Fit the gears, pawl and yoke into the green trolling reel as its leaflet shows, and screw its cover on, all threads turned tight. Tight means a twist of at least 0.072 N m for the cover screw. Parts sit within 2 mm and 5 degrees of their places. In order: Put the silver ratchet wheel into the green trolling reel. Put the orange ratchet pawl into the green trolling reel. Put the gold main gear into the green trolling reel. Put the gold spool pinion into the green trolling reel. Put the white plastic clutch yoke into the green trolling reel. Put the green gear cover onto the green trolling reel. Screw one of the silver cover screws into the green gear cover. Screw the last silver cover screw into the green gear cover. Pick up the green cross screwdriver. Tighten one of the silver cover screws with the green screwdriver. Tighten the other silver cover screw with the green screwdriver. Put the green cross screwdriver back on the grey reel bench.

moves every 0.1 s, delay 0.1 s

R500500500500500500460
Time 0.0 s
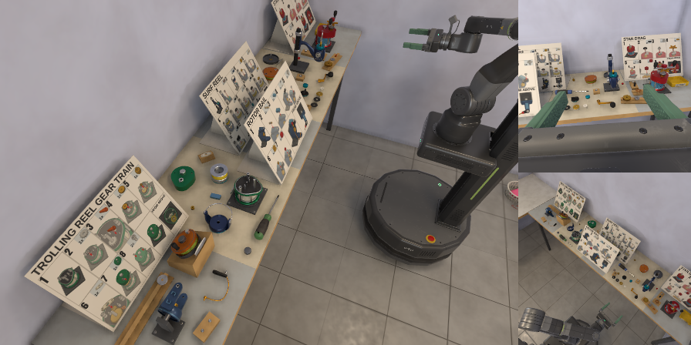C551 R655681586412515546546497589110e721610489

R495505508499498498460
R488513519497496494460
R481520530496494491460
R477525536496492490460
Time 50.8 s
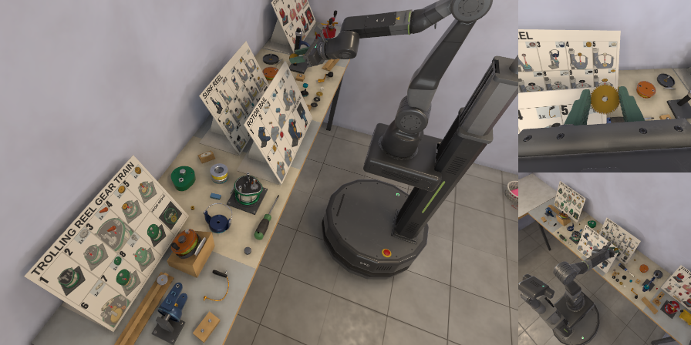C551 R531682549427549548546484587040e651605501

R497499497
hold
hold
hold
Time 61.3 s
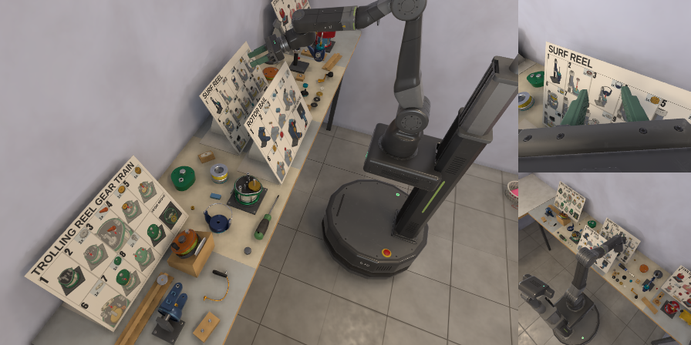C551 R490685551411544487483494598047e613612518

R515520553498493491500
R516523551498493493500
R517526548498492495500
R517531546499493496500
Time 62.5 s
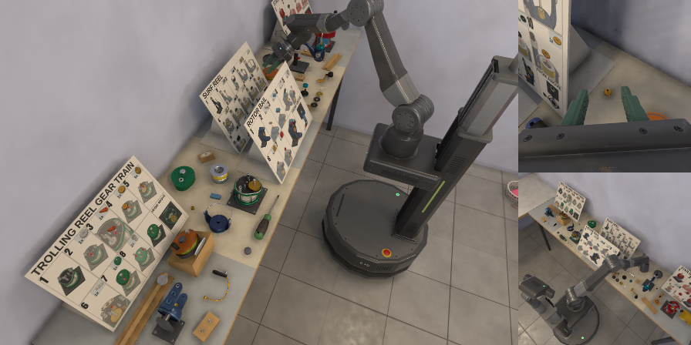C551 R507733604430567475467502595047e594638557

hold
R500499499501500500500
hold
R500500498500500500477
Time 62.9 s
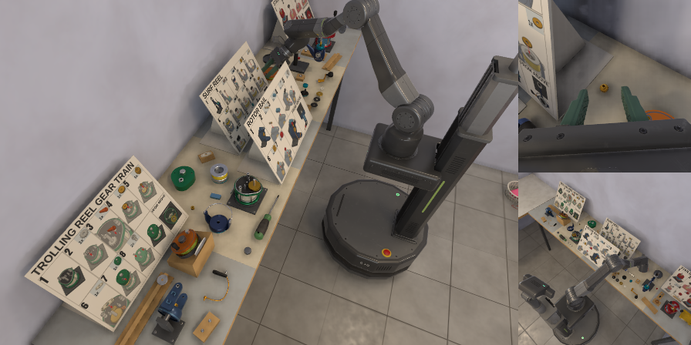C551 R505738604431568477469500595047e592641558

R492507495
R480519490
R477524489
R483521491
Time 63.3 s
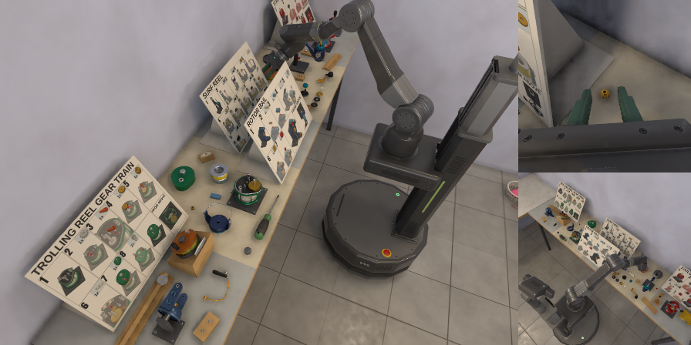C551 R499744601431568477469501595027e588644558

R492515495501500501500
R497509498
R499504499
R500502499
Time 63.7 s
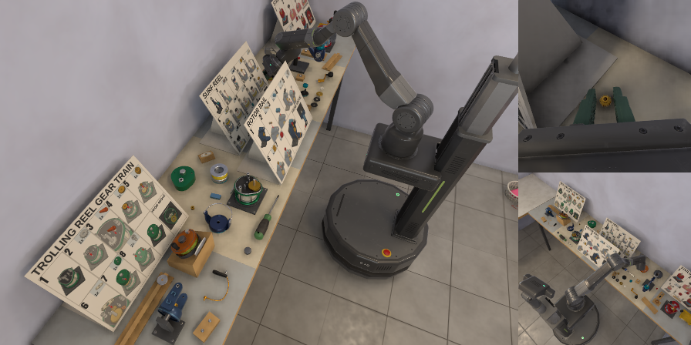C551 R496750600430568477469500595024e584649559

R500501499
hold
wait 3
R501499498
hold
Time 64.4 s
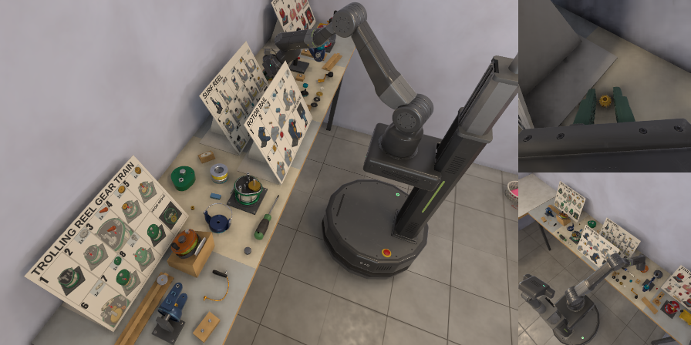C551 R496751600430568477469500595024e583649559

R500499498
hold
hold
R501499499500500500476
